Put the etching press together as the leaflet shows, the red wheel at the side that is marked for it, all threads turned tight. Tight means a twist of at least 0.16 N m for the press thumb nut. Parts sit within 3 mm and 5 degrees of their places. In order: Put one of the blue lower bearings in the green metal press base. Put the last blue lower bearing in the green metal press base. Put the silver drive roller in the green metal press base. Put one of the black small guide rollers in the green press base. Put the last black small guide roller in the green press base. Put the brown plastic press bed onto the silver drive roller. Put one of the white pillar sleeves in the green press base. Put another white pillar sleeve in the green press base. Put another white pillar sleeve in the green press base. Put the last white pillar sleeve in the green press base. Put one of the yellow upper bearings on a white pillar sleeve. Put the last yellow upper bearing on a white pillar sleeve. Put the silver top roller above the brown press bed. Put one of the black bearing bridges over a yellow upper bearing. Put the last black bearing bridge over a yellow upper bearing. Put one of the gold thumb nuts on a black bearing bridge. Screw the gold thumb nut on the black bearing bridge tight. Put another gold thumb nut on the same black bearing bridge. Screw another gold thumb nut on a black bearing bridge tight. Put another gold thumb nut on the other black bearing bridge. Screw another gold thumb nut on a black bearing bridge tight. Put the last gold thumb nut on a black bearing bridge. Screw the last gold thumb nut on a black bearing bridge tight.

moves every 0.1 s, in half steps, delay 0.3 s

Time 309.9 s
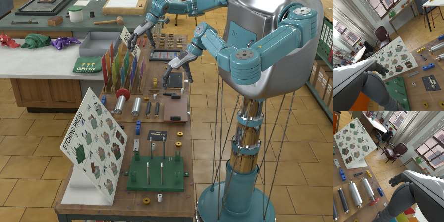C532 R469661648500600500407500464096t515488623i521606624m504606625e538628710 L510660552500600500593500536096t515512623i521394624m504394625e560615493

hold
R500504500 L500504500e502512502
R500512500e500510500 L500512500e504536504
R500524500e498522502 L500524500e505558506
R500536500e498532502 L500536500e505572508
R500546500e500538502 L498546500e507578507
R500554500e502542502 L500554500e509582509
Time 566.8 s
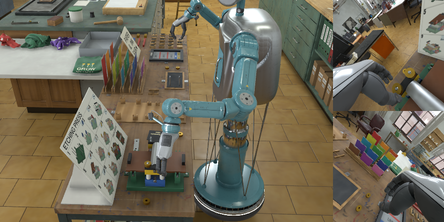C532 R518688762500600500400500505027t514526624i521568625m504568625e598682778 L496710482502599510521490597043t517488625i524430625m506429626e569670525

L463500523t510488499
L475500542t513494500
L498500545t512504502
L520502535t507510503e533500489
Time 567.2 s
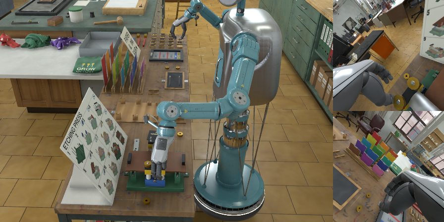C532 R518687762500600500400500504027t514526624i521568625m504568625e598682778 L491710478503599510521490597028t504473622i524430625m506429626e563669526

L534502515t503512503
L536502498t498511502
L529502482t495508501
L519504469t494503501
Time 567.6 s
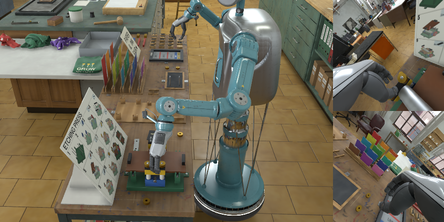C532 R518688762500600500400500505027t514526624i521568625m504568625e598682778 L492710486502600509521490597028t524472624i524430625m506429626e566670525

L502504462t493498500
L482504464t493492499
L465502478t496487499
L456502500t503485499
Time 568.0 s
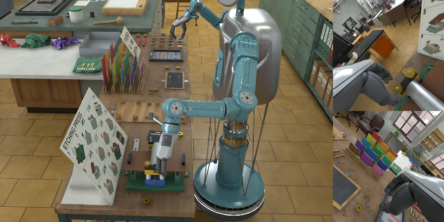C532 R518688762500600500400500505027t514526624i521568625m504568625e598682778 L496710482502599510521490597044t519488625i524430625m506429626e570669524

L463500523t509487499
L475500542t513494500
L497500543t512503502
L515502540t510511503
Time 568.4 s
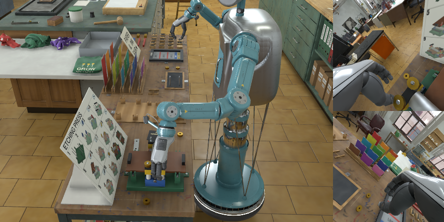C532 R518687762500600500400500504027t514526624i521568625m504568625e598682778 L490710479503600510521490597024t506469622i524430625m506429626e562669526

L522502531498500501500t507518505
L521502529494500501500t504527507
L517500530489500501500t500535509e535498492
L511500533488502502500t495542509
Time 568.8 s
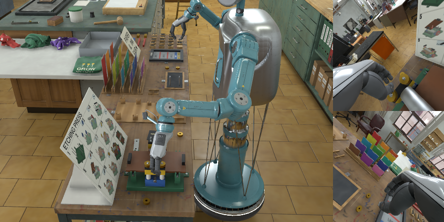C532 R518687761500600500400500504027t514526624i521568625m504568625e598682778 L491710484502600508521491597008t519453617i524430625m506429626e565670526

L508500530t492549509
L507500528500504500500t490556509
Lt487562507
Lt486563506
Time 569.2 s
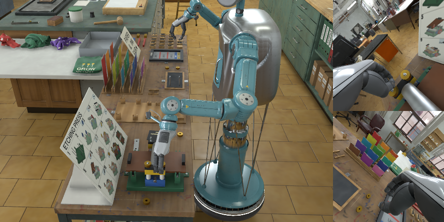C532 R517687761500600500400500505027t514526624i521568625m504568625e598682778 L493710485500600499520501598004t526449615i524430625m506429626e570669524

Lt483562505
L508504535t483561504
L508504535t482561503
L510494534t481561503
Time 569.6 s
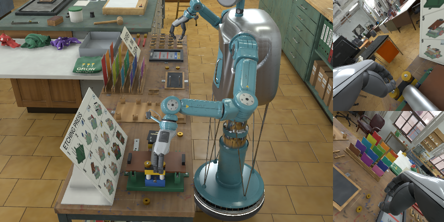C532 R517687761500600500400500505027t514526624i521568625m504568625e598682778 L493709484499600498519502598008t526452618i524430625m506429626e571669524

L512482534t479561502
L512470534t478560502
L511462535t477560501
L508488514498500501500t475556502i500502500m500503500
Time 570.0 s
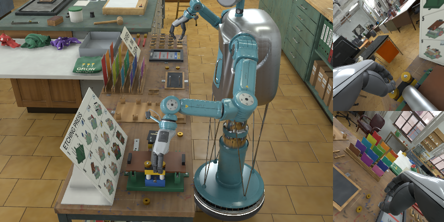C532 R517687761501600500400501505027t514526624i521568625m504568625e598682778 L492709484499600498520502598008t524452619i524430625m506429626e571669524

Lt495509499
Lt509478502
L497502495t512473502
Lt509481500
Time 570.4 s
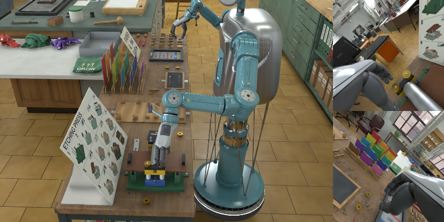C532 R519688763500600499400500505027t514526624i521568625m504568625e598682778 L494706487500600497519503598060t502506623i524430625m506431626e571668524

Lt504490499
hold
hold
Lt501496500
